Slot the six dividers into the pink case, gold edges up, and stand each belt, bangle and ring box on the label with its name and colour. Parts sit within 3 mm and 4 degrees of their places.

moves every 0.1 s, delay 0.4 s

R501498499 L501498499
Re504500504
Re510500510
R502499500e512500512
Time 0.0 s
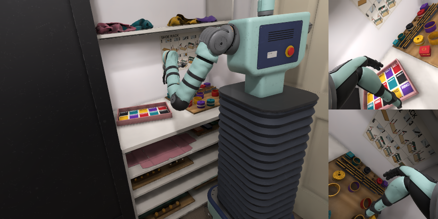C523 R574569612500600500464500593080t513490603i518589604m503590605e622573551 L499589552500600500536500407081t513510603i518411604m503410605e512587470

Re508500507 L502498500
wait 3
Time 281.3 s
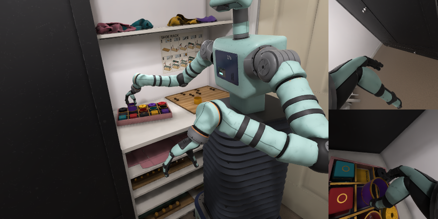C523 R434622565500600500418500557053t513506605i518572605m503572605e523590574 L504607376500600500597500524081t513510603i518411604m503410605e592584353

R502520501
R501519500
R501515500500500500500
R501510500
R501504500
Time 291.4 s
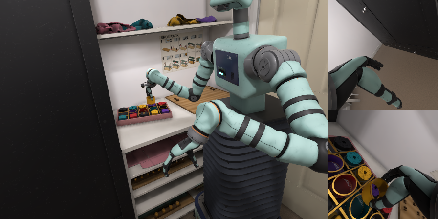C523 R460617575501600501458499591053t513505605i518570605m503571605e535608555 L504607376500600500597500524081t513510603i518411604m503410605e592584353

R454501486499483501500
R454503486499483501500
R455505487499485501500
R463508489499489502500
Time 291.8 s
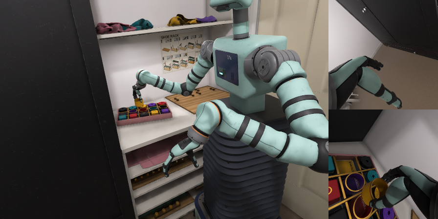C523 R440617569501600501435500576053t513505605i518570605m503571605e524599561 L504607376500600500597500524081t513510603i518411604m503410605e592584353

R474509492498493502500
R486506496
R495501499499499501500
hold
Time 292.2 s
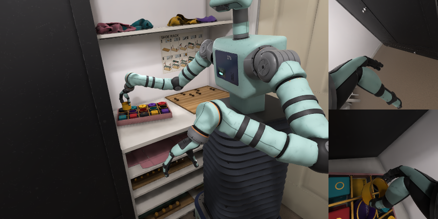C523 R420620563501600502420500560053t514506605i518571605m503571605e511590561 L504607376500600500597500524081t513510603i518411604m503410605e592584353

hold
hold
R502508500
R502517500
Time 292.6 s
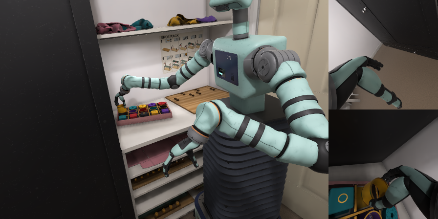C523 R416622562500600500418500557053t514506605i518571605m503571605e509588559 L504607376500600500597500524081t513510603i518411604m503410605e593584353

R501521500
R501520500
R501515500
R501510500t500517499
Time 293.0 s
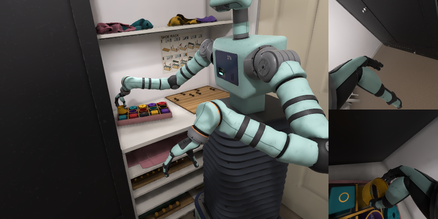C523 R416626562500600500418500557053t514506605i518571605m503571605e509589559 L504607376500600500597500524081t513510603i518411604m503410605e592584353

R501504500
hold
hold
hold
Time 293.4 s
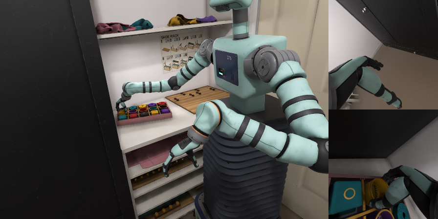C523 R416634562500600500418500557053t514506605i518571605m503571605e510590558 L504607376500600500597500524081t513510603i518411604m503410605e592584353

hold
hold
R501497500
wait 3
R501499501t500509500i500494500m500497500
R501500501t500499500i500499500m500499500
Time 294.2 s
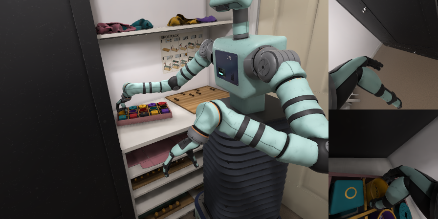C523 R416634562500600500418500557053t513506605i518571605m503571605e510590558 L504607376500600500597500524081t513510603i518411604m503410605e592584353

Ri500501500m500501500
Rt500499500i500502500m500502500
Rt500499500i500503500m500503500
R501497500t500498500i500503500m500503500
R501490500t500494500i500508500m500507500
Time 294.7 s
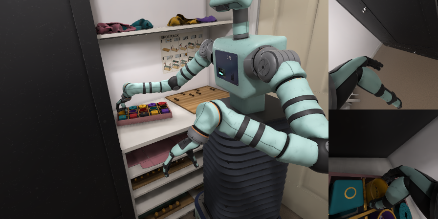C523 R416635562500600500418500557055t513503604i518571605m503572605e510590558 L504607376500600500597500524081t513510603i518411604m503410605e592584353

R502481499t500495500
R507471496e502498505
R514464493
R526467487
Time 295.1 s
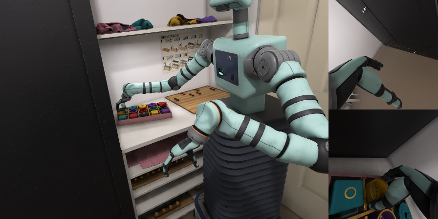C523 R416633562500600500418500557062t513501605i518576605m503576605e510590558 L504607376500600500597500524081t513510603i518411604m503410605e592584353

R536474481
R542481478
R544486476
R545489476t500501500
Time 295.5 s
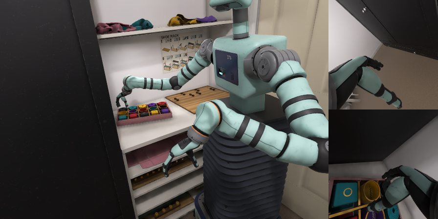C523 R422620558499600500418499557070t513497604i518581605m503580605e514592560 L504607376500600500597500524081t513510603i518411604m503410605e593584353

R545490476
R545490476e521520477
R545490476e521518474
R543490477e521517468
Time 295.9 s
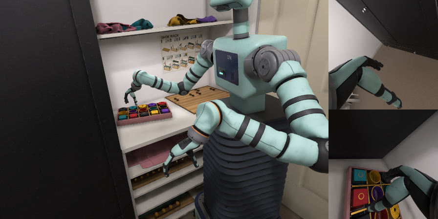C523 R441613548499600500418499557070t513498604i518581605m503580605e525602556 L504607376500600500597500524081t513510603i518411604m503410605e592584353

R540490478e520514466
R532492483e516509471
R522495489e511505479
R512498494
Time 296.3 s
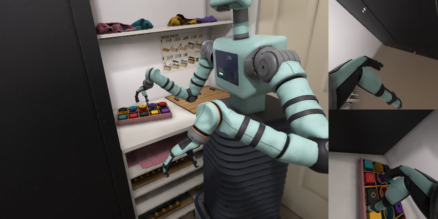C523 R460609538499600500418499557069t513498604i518581605m503580605e535610545 L504607376500600500597500524081t513510603i518411604m503410605e592584353

hold
hold
hold
hold
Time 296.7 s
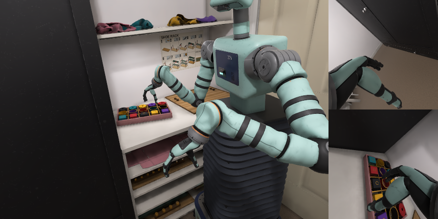C523 R471606532499600500418499557069t513498604i518581605m503580605e541613537 L504607376500600500597500524081t513510603i518411604m503410605e592584353

hold
hold
hold
hold
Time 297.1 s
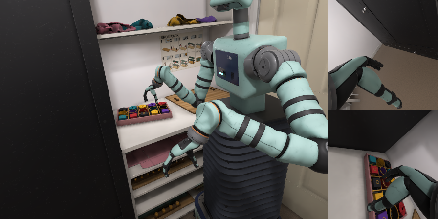C523 R471607532500600500418500557069t513498604i518581605m503580605e541613536 L504607376500600500597500524081t513510603i518411604m503410605e592584353

hold
hold
hold
hold
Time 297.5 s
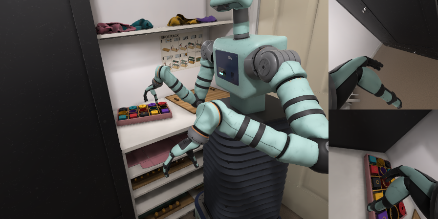C523 R471607532500600500418500557069t513498604i518581605m503580605e541613536 L504607376500600500597500524081t513510603i518411604m503410605e592584353

hold
hold
hold
hold
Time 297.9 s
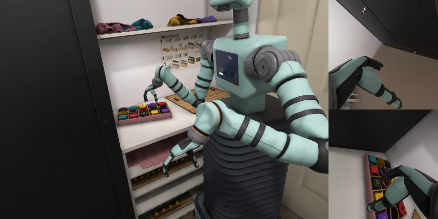C523 R471607532500600500418500557069t513498604i518581605m503580605e541613536 L504607376500600500597500524081t513510603i518411604m503410605e592584353

done
